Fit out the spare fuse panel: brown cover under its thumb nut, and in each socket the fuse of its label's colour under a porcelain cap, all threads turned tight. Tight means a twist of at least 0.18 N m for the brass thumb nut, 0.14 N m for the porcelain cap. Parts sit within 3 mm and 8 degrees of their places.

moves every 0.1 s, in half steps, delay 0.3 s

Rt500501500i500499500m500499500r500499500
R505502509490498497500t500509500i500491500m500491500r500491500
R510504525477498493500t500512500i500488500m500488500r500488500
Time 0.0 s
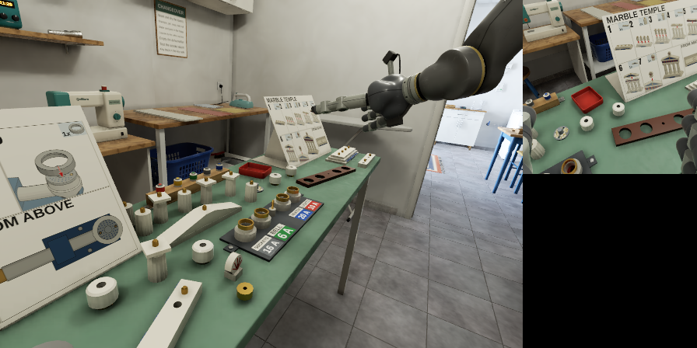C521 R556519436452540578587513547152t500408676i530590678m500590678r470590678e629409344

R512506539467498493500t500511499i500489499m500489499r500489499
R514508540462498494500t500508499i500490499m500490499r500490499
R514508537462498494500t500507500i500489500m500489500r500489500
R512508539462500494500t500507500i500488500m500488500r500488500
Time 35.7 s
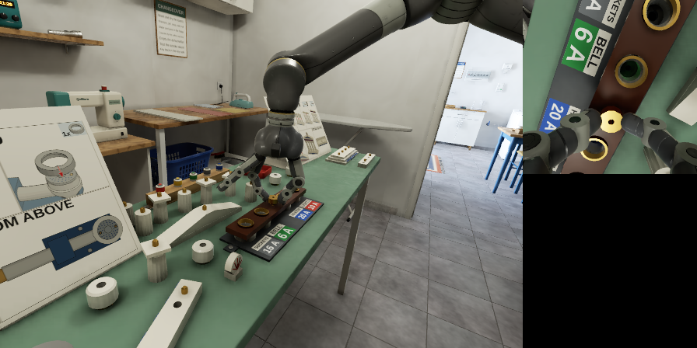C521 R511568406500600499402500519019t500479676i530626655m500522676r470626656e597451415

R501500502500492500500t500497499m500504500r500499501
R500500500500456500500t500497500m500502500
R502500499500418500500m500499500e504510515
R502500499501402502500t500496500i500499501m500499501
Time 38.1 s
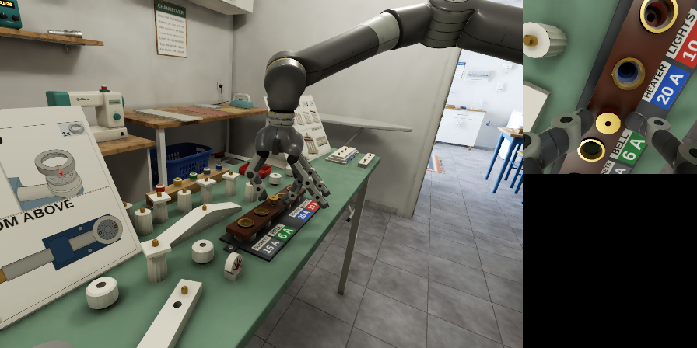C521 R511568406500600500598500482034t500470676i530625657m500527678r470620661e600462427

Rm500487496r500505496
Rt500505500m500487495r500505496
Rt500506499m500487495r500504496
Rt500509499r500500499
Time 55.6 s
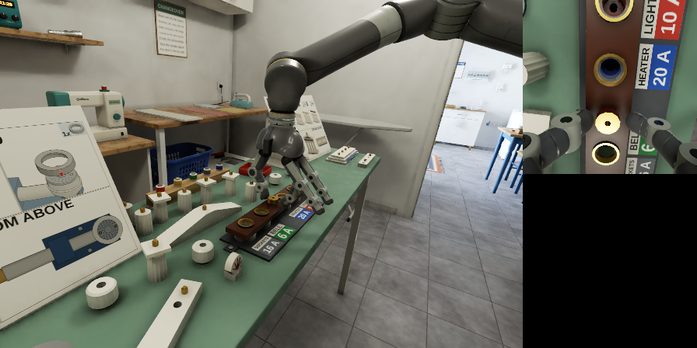C521 R511568406500600500590500456033t500471676i530625656m500527678r470625657e599458424

R499500498500500500500
R500500500
hold
hold
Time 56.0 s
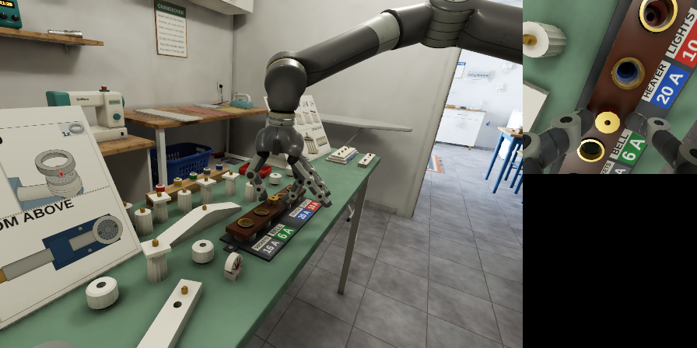C521 R511569406500600500598500482033t500471676i530625656m500527678r470625657e600462427

Rt500507500i500501499m500493500r500502498
Rm500487496
Rm500487496r500502498
Rm500487495r500502498
Rt500506500m500487495
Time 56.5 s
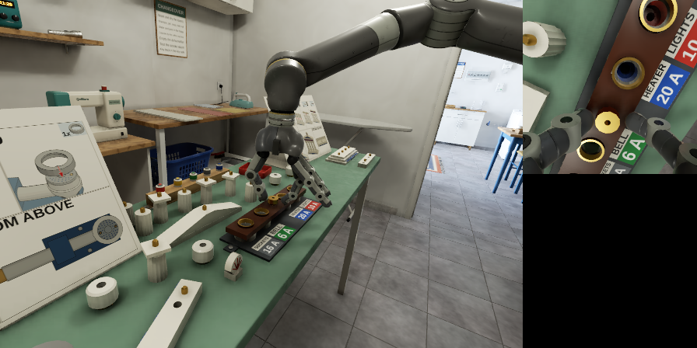C521 R511569406500600500598500482032t500471676i530625656m500526678r470625656e600462427

Rt500508499
R500500500t500511499
Rt500513497
Rt500514496
Rt500514495
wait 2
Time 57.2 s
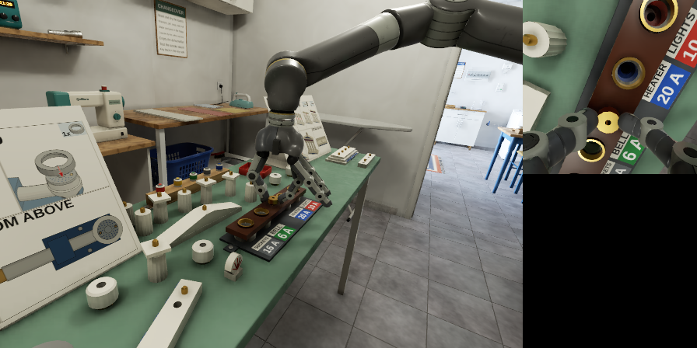C521 R511569406500600500598500482020t500476677i530626656m500519676r470626656e600462427

R503500500500542500500
R503500500500584500500
R502502499499596498500e496482482
R502500499499598498500
R502500499500600500500
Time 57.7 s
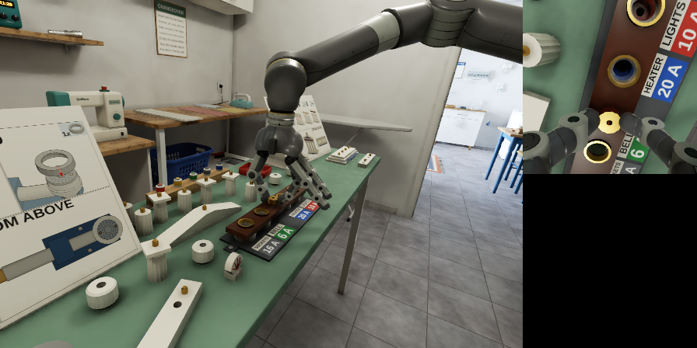C521 R511569406499600500592501461019t500477677i530626656m500520676r470626656e600461427

R500500500500598500500
R500500500500596500500
R500500500500596500500e498496494
R500500500500596500500
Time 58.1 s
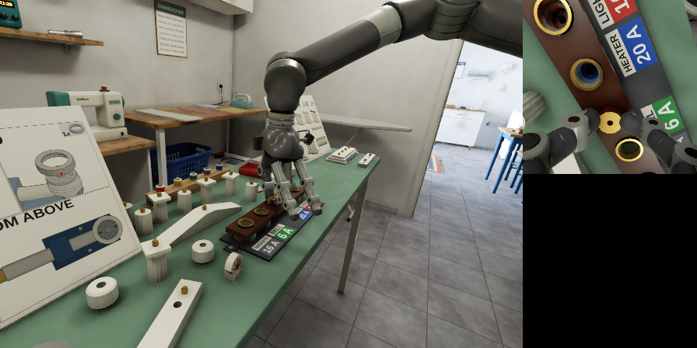C521 R511569406500600500549500413019t500478676i530626656m500520676r470626656e599458424

R500500503500598500500
R498500501500598500500
R498500501500596500500
R500500503498596501500e498490491
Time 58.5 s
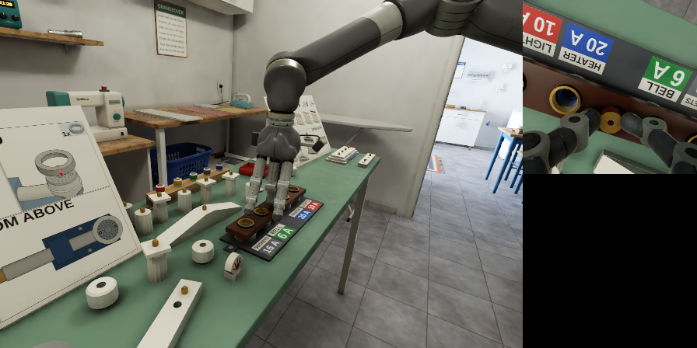C521 R511569406500600500477500403019t500478676i530626656m500521676r470626656e598456421

R500500503498596501500
R498500504500596500500e498494491
R498500504500596500500
R499500506500584500500
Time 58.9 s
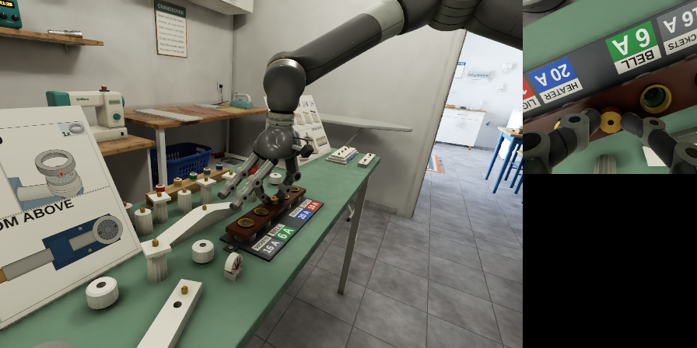C521 R511569406500600500412500453019t500479676i530626656m500521676r470626656e598454418

R499500506500548500500
hold
hold
Rt500499499m500487495
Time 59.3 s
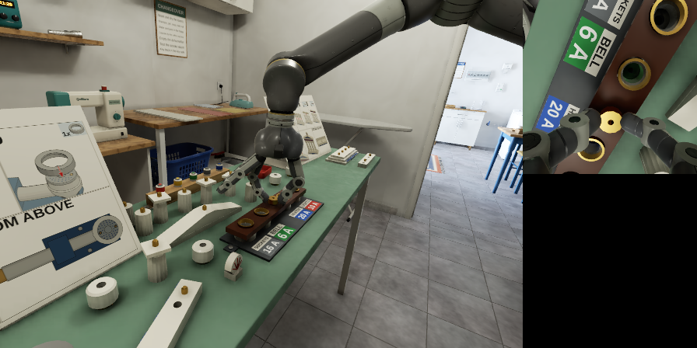C521 R511569406500600499401500516019t500479676i530626656m500521676r470626656e597452416

Rt500499500m500494498r500501499
R501498504m500501500r500501500
Rt500501500m500503501
Rt500499500m500504501
R501500502500494500500t500497500m500504500
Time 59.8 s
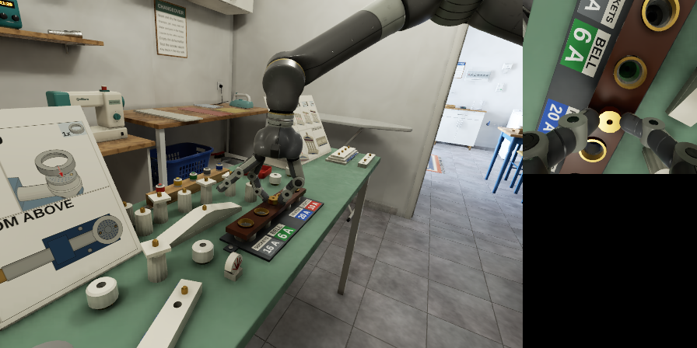C521 R510569406500600499402500518021t500476676i530626656m500520676r470626656e597452415

R500500500500458500500t500493499m500505500r500500501
R502500499500420500500t500494499i500499501r500499501
R502500499500406500500t500496499m500501501
R501502502501404502500t500499500m500500501e504512518
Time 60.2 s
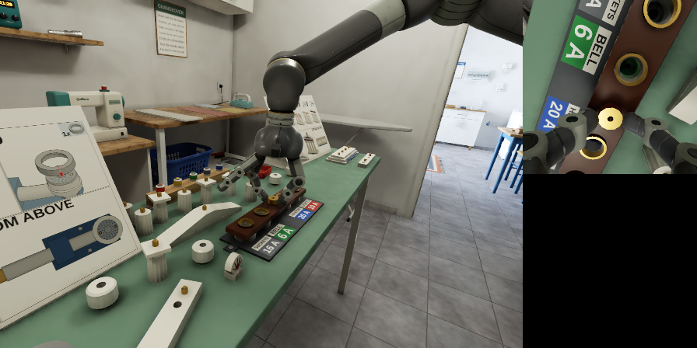C521 R511568406500600500401500517026t500475677i530626656m500524677r470626655e597452416

R500500500501402502500
R500500500502402499500
R500500500502404499500
R500500500500404500500r500503497e504512515
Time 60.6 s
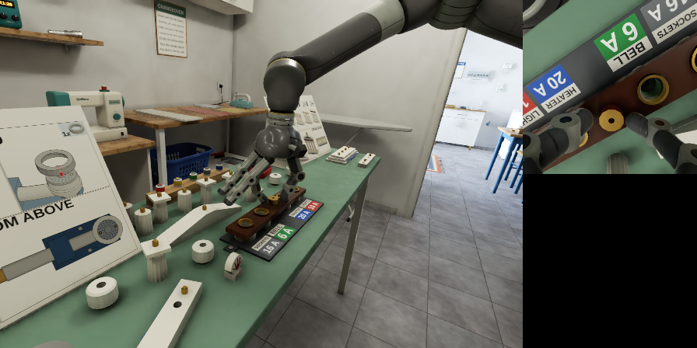C521 R511569406500600500412499452034t500470676i530625656m500527678r470623658e598454419

R501500502500404500500
R503500500500404500500
R500500497500404500500
R500500500500402500500e501512512
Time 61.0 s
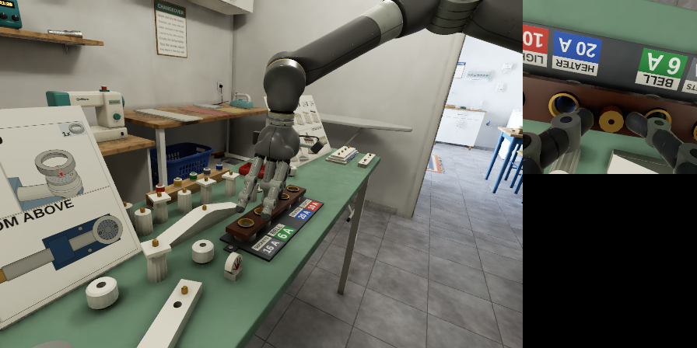C521 R511569406500600500469500405034t500470676i530625656m500527678r470623659e599456421

R501500502500402500500
R500500500500404500500
R500500497501404502500
R500502500501404502500e506522521
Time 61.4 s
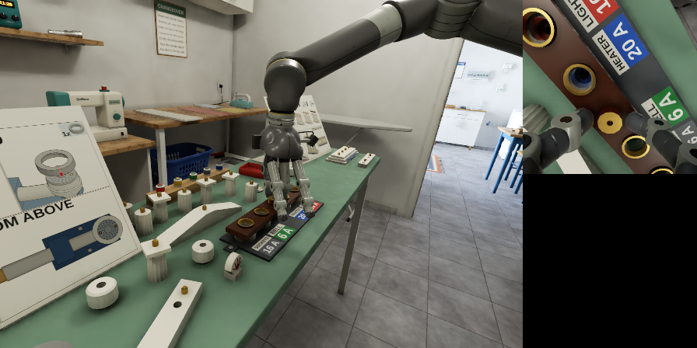C521 R511569406500600500542500409034t500470676i530625656m500527678r470622659e599458424

R501500502500416500500e506528524
R501500502500454500500
R500500500500486500500
hold
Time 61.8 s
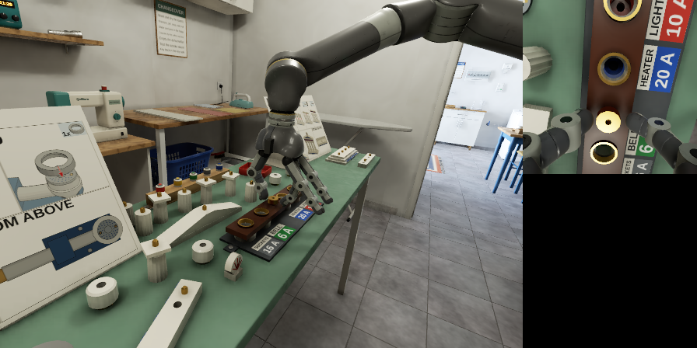C521 R511569406500600500592500462034t500470676i530625656m500527678r470622659e600460426

hold
Rt500507500i500501499m500494501r500505496
Rm500487496
Rm500487496r500504496
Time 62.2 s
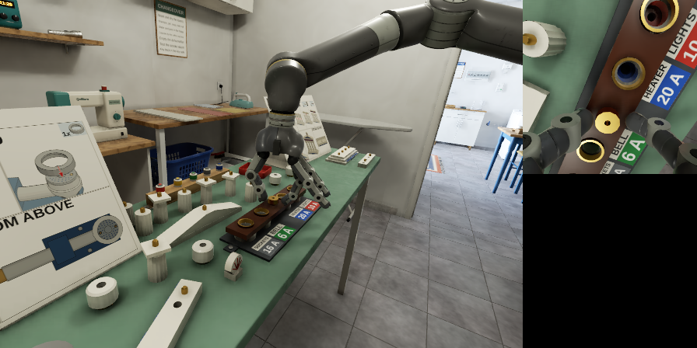C521 R511569406500600500598500482034t500470676i530625656m500527678r470622659e600462428

Rt500505500m500487496r500501499
Rt500507499m500487495
Rt500510498
Rt500512497
